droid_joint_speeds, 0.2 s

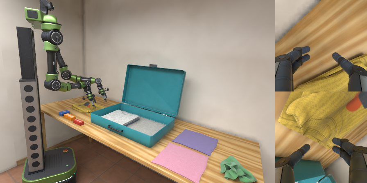R joints -29 -9 98 -26 -87 -39, 447 -64 93, 43 29 -86, 14 92 38, 55, tips 0 -37 146, 12 36 146, -12 36 146. L joints -15 14 72 19 -66 78, 619 99 97, 45 27 -85, -16 -91 -37, 55, tips 0 37 146, 12 -35 147, -12 -35 147. Torso joints 772. Base. Camera 75 -1687 636, 47 85 -23, 88 -47 6

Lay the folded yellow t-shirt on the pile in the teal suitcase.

[-0.07, 0.04, -0.06, -0.18, -0.06, -0.59, 0.56, 0.000, 0.000, 0.000, 0.000, 0.000, 0.000, 0.000, 0.000, 0.000, -0.05, 0.10, -0.15, 0.22, 0.09, 0.55, 0.56, 0.000, 0.000, 0.000, 0.000, 0.000, 0.000, 0.000, 0.000, 0.000, 0.000, 0.000, 0.000, 0.00]
